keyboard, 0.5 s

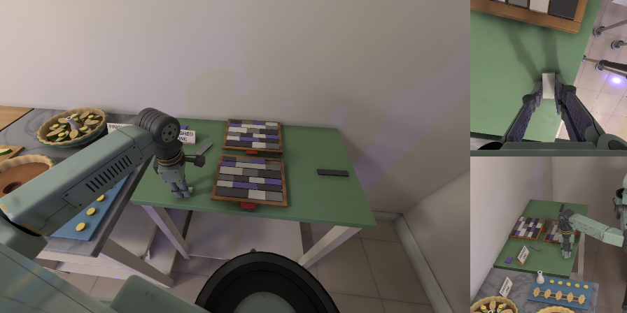R -164 493 309, 0 100 0, 8 0 -100, 22. Base. Head 22 48. Camera 1314, 0 74 67, 100 0 0

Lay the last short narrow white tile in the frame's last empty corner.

> d14 r29 w6 e1 x6
